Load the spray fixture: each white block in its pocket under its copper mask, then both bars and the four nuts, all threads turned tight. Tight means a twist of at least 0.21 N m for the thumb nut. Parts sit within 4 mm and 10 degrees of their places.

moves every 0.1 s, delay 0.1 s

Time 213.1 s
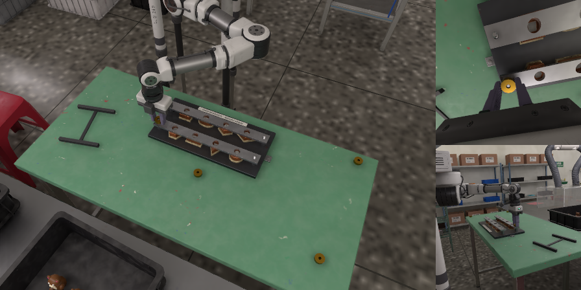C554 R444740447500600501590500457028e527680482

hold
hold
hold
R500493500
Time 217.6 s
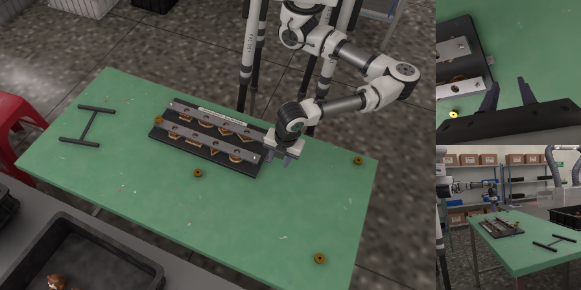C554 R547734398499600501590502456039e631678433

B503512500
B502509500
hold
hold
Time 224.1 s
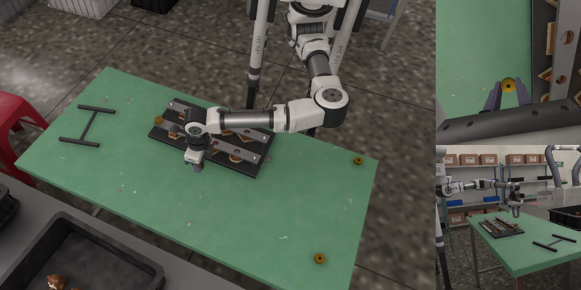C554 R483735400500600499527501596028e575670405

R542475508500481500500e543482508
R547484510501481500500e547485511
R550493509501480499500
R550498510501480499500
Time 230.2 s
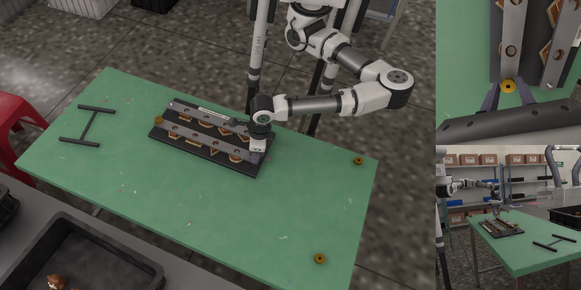C554 R527738408500600499492501600036e616669418

R500500500500441499500e497494499
R500500500500441500500
R500500499500442500500e498495500
R500500500500442500500
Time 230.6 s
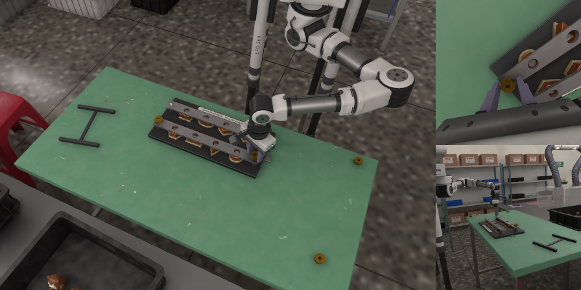C554 R527738408501600499428501570036e616668417

R500500500500441499500e498492500
R500500500500441499500
R500499500500441499500e498493500
R500499500500441500500
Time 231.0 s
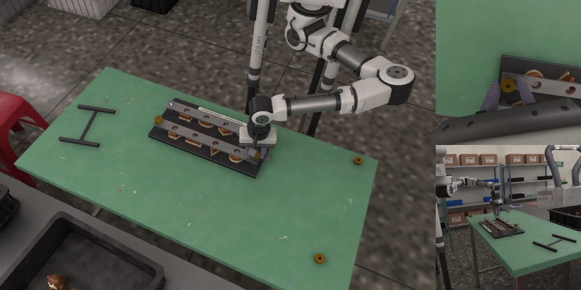C554 R527738408501600500401501485036e615665417

R501500500500441500500e500493502
R501500500500441500500
R500500500500441500500e499491502
R500500501500445500500
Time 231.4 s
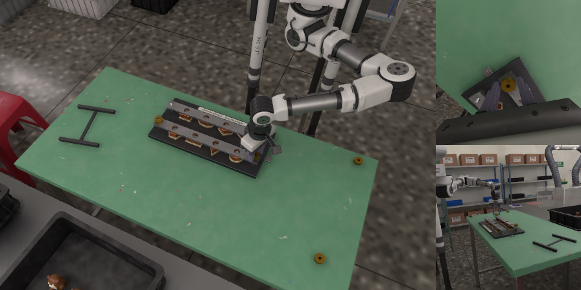C554 R527738408500600501444501417036e615662418

R500500500500464499500
R500500500
hold
R500500500500500500464
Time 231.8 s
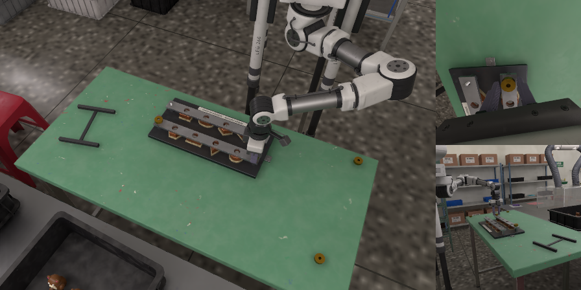C554 R527738408501600501473501404036e615661418

R500500500
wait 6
R500501501
hold
hold
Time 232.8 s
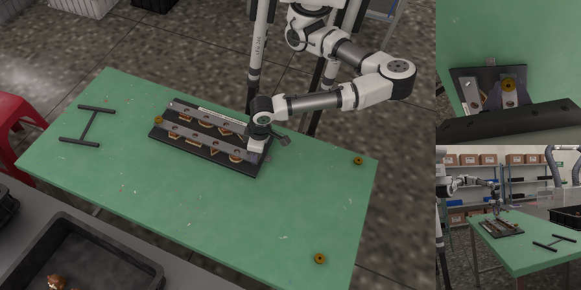C554 R527738408501600501473501404028e615661418

R500501501500523501500
R500501501500546501500e500506499
R500501501500558501500
R500501501500559500500e501505499
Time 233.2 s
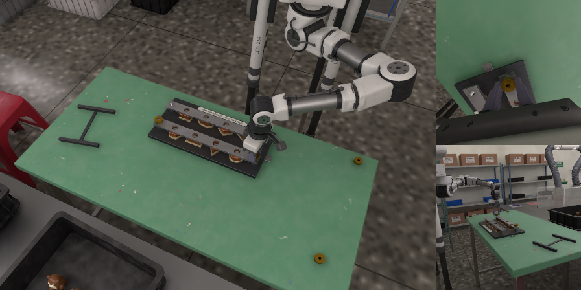C554 R527738408501600500430501428028e615663418

R500501501500559500500
R500501501501559500500e501506499
R500501501501559501500
R500501501501560501500e501505500
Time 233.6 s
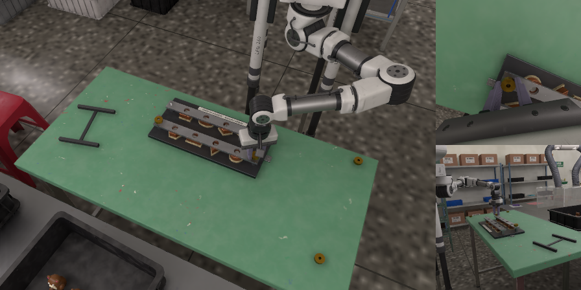C554 R527738408501600500400501501028e616666418

R500501500500560501500
R500501500500560501500
R500501500501559500500e503504500
R500501500501559500500
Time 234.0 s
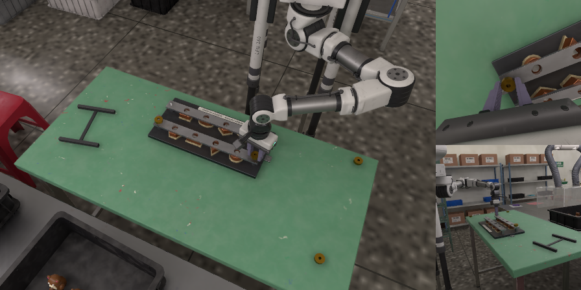C554 R527738408501600499426501568028e616668418

R500501500501558501500
R500501500501558501500e503505501
R500501501500559501500
R500501501500559500500
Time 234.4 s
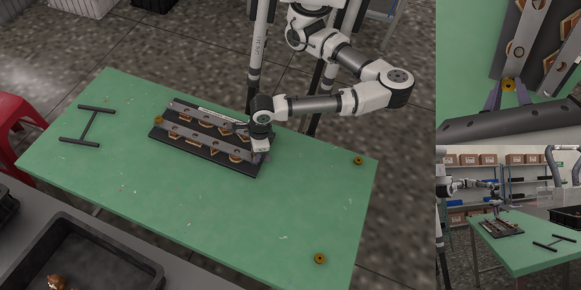C554 R527738408500600499509501600028e617669418

R500501501501559500500e502505500
R499501501501559501500
R500501501501559501500e502503501
R500501501501559501500
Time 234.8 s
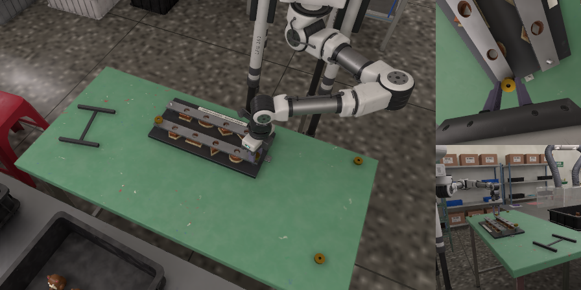C554 R527738408500600499572501569028e617671418

R500501501500559500500e501503500
R499501501500559500500
R499501501501559501500e501503500
R500501501501558501500
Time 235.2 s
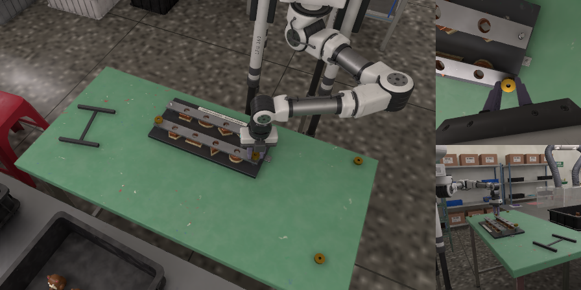C554 R527738408500600500599500484028e617672418

R500501501501558501500
R500501501501559501500e500504500
R500501501501559501500
R500501501501555501510
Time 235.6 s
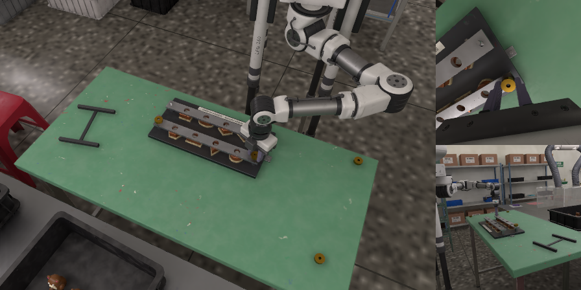C554 R527739408500600500555500417028e617673418

R500501501501536501508
R500501501501515500500e501499500
hold
R500499500500496500500
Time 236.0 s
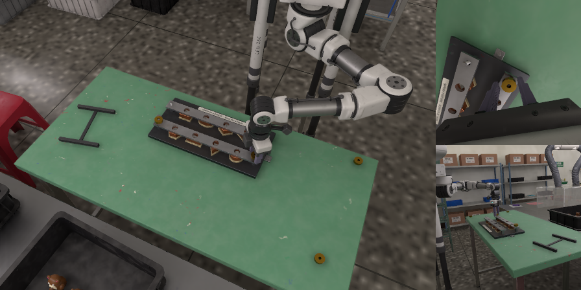C554 R527739408500600501526500404036e617674417

R500500500500477500500
R500500500500456500500
R500500500500444500500e502499501
R500500500500441500500e501495501
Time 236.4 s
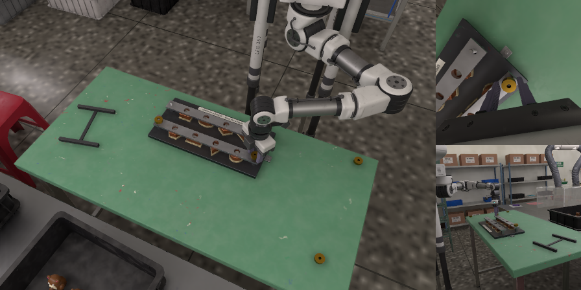C554 R527739408499600500569501428036e617674418

R500500500500441500500
R499500500500441500500e499496500
R499500499500441499500
R500500499500441499500e497495499
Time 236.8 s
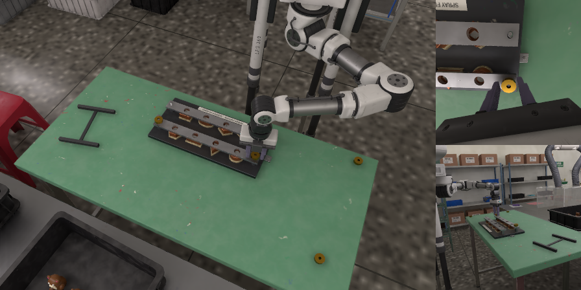C554 R527739408499600500600501502036e617672418

R500500500500441499500
R501500500500441500500e500495501
R500500500500442500500
R500500500500441500500
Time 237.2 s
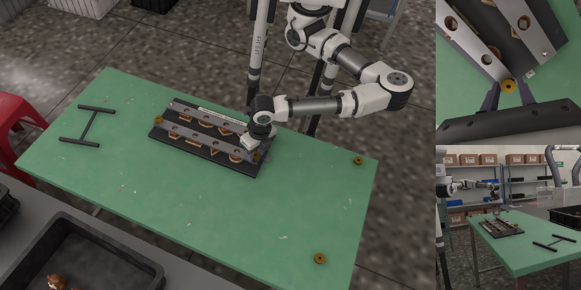C554 R527739408500600499574501568036e617671418

R500499500500441499500e497494499
R500500500500441499500
R500500500500441499500
R500501500500441500500e499496500
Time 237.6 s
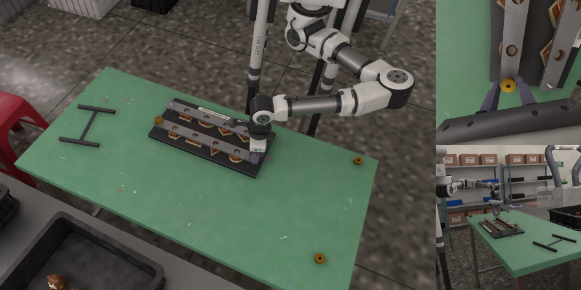C554 R527739408501600499490501600036e616670418

R500500500500441500500
R500500500500441500500
R500500500500441499500e500494500
R501500500500441499500
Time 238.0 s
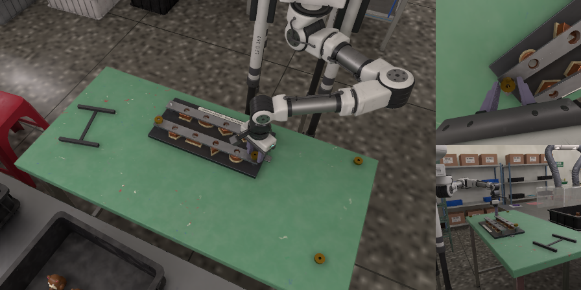C554 R527739408501600500420501560036e616668418

R500500500500442499500
R500500501500442500500e501495501
R500500500500441500500
R500500500500441500500e499493501
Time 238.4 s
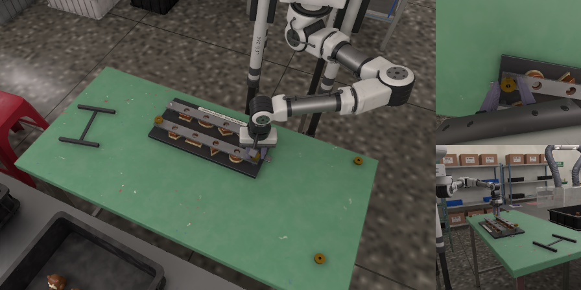C554 R527739408501600500401501483036e616666418

R500500500500441500500
R500500500500441499500e500492501
R500500500500441499500
R500500500500445499500
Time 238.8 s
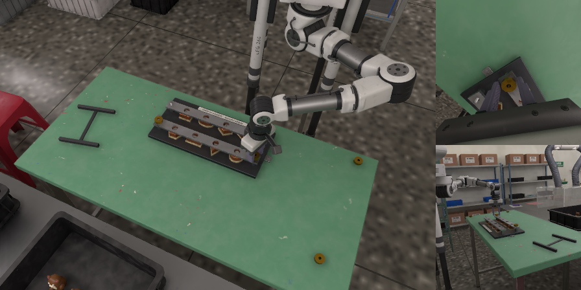C554 R527739408501600501445501416036e615663418

R500500500500464500500
R500500500500485500500
hold
R500500500500500500464
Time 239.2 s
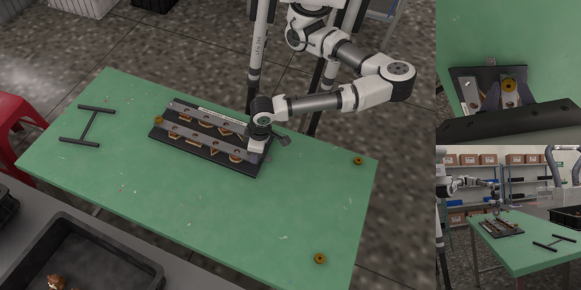C554 R527739408500600501475501403036e615663418

R500500500
hold
hold
hold
hold
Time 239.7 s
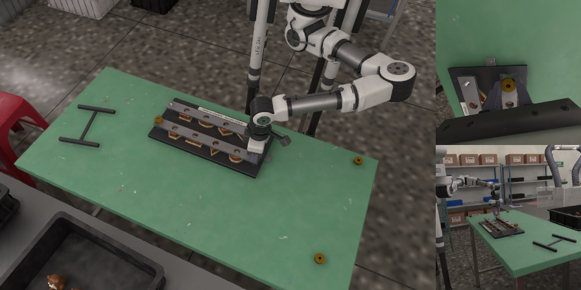C554 R527739408500600501475501403028e615663418

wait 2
R500500501500523500500e501499500
R500500501500546500500
R500500501500559501500e502505500
R500500501501559501500
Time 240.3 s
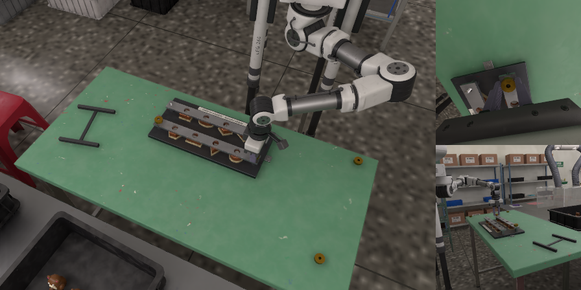C554 R527739408501600500440501420028e615664418

R500500501501559500500e501505499
R500500501500560500500
R500500501500560501500e501505500
R500500501500560501500
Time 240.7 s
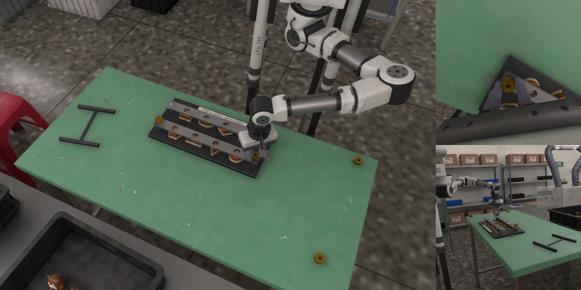C554 R527739408501600500400501490028e616666418

R500500501500560500500e502503500
R500500500501560500500
R500500500501559500500e502503500
R500500500501559501500
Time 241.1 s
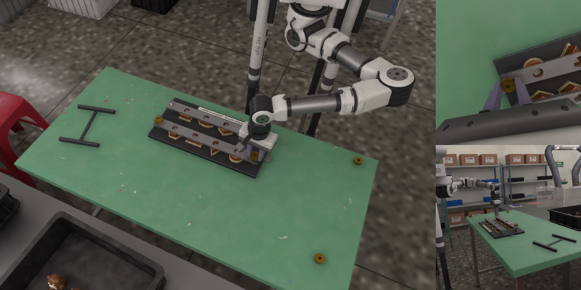C554 R527739408501600499425501567028e616668418

R500500501500559501500e503504501
R500500501500559501500
R500500501501559501500e502504501
R500500501501559500500
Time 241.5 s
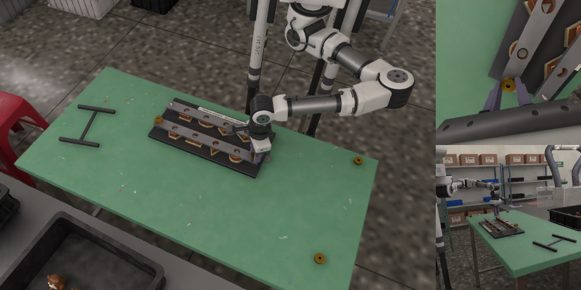C554 R527739408500600499498501600028e617670418

R500500501500559500500e500503500
R499500501500559501500
R499500501501559501500e500503500
R500500501501559500500
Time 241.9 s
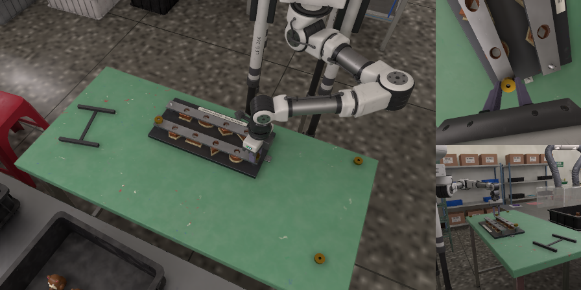C554 R527739408500600499572501569028e617671418

R500500501501559501500e502503501
R500500501501559501500
R500500501500559501500e499504500
R499500501500559501500
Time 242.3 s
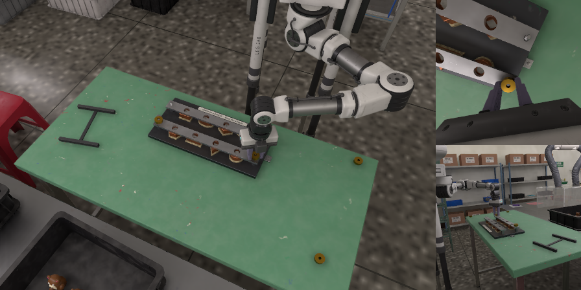C554 R527739408500600500600500494028e617673418

R500500501501559501500e500502500
R500500501501559501500
R500500501501559501500e500503500
R500500501501556501510
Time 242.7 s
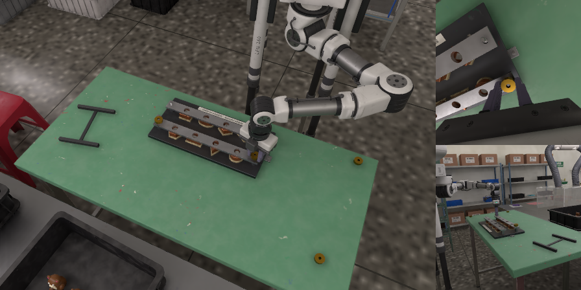C554 R527739408500600500564500423028e617674418

R500500501501537501508
hold
hold
hold
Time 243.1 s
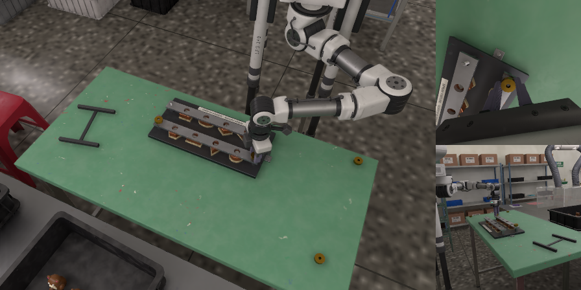C554 R527739408500600500526500403034e617675418

hold
R500500500500496500500
R500500500500477500500e498496500
R500500500500456499500
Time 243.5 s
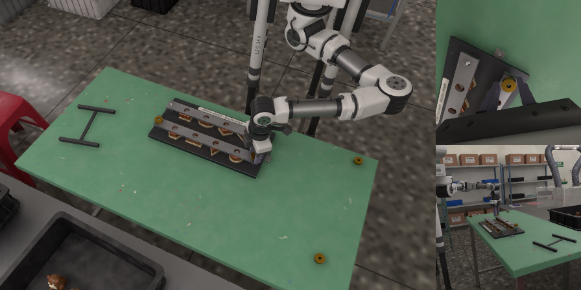C554 R527739408500600501528501404036e617675418

R500500500500444499500e500496500
R500500500500442500500
R500500500500441500500e501496501
R500500500500441500500
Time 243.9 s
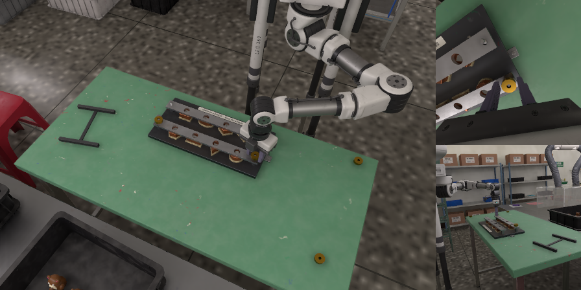C554 R527739408499600500588501452036e618674418

R500500500500441499500e500495500
R500500500500441499500
R500500500500441499500e497496499
R500500500500441500500
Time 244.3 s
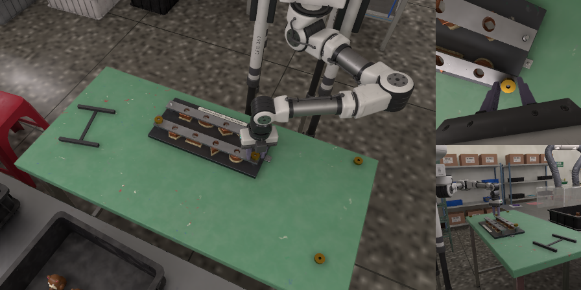C554 R527739408499600500595501532036e617672418

R500500500500441500500e498496500
R500500500500441499500
R500500500500442499500e496493499
R500500500500441499500
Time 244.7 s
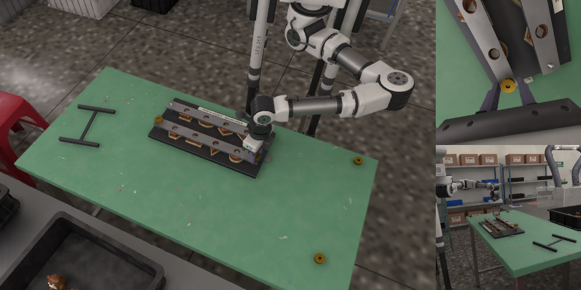C554 R527739408500600499541501591036e617671418

R500500500500441500500
R500500500500441500500e499496500
R500500500500441500500
R500500500500441499500e497494499
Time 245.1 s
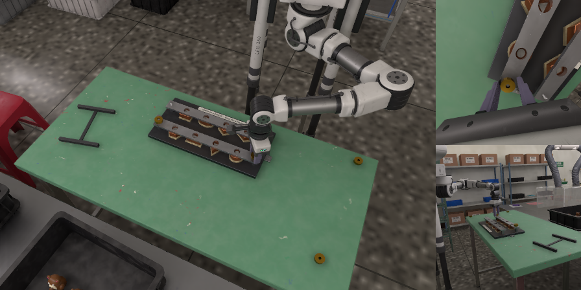C554 R527739408500600499461501592036e616669418

R500500500500441499500
R500500500500441499500e500495500
R500500500500441500500
R500500500500442500500e500494501
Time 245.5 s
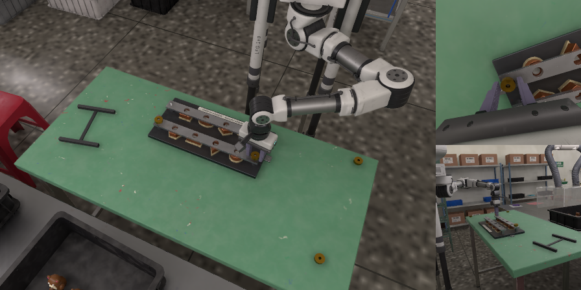C554 R527739408501600500406501534036e616668417

R500499500500441500500
R500500500500441499500e499493500
R500500500500441499500
R500500500500441499500e500492501
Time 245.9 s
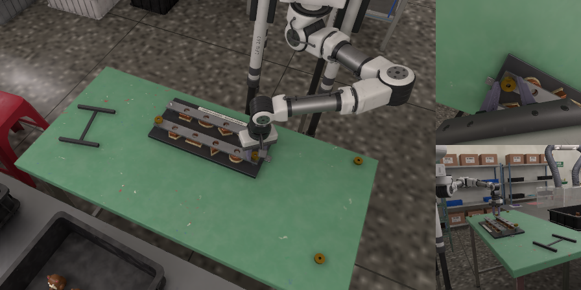C554 R527739408501600500411501454036e615665418

R500500500500441500500
R500500500500445500500
R500500500500464500500
hold
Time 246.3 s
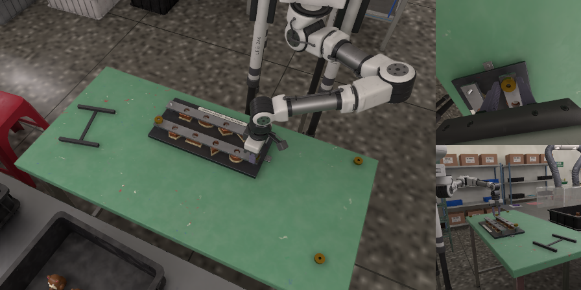C554 R527739408500600501469501405036e615664418

hold
R500500500500500500464
hold
hold
hold
